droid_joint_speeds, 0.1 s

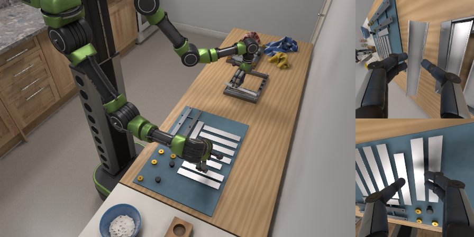R joints 0 30 70 53 -99 89, 646 -100 949, 5 22 -98, 16 -97 -21, 39, tips 0 -28 146, 12 27 147, -12 27 147. L joints 41 29 74 6 -105 -132, 507 475 960, -1 -71 -70, 6 70 -71, 27, tips 0 22 145, 12 -22 146, -12 -22 146. Torso joints 697. Base. Camera 956 -752 1904, -42 59 -69, 82 58 0

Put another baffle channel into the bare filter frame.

[0.01, 0.13, -0.39, -0.32, 0.08, -0.19, 0.69, 0.000, 0.000, 0.000, 0.000, 0.000, 0.000, 0.000, 0.000, 0.000, 0.05, -0.01, 0.04, -0.83, 0.52, 0.14, 0.90, 0.000, 0.000, 0.000, 0.000, 0.000, 0.000, 0.000, 0.000, 0.000, 0.000, 0.000, 0.000, 0.00]
